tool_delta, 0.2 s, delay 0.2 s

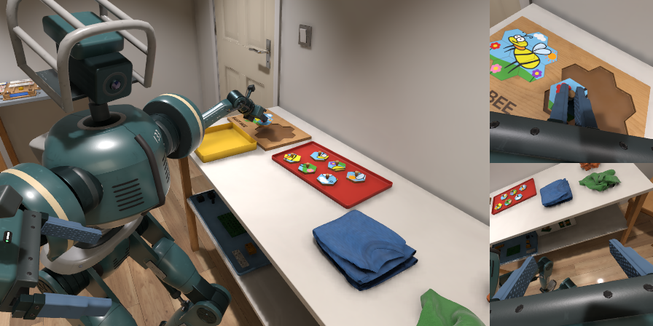R -203 329 307, 68 63 37, 42 9 -91, 110. L 68 578 1386, 54 62 57, 73 -2 -68, 11. Base. Camera 1409, -1 50 86, 100 3 0

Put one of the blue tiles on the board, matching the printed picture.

R500500500 L496491508505500497489 B500500500
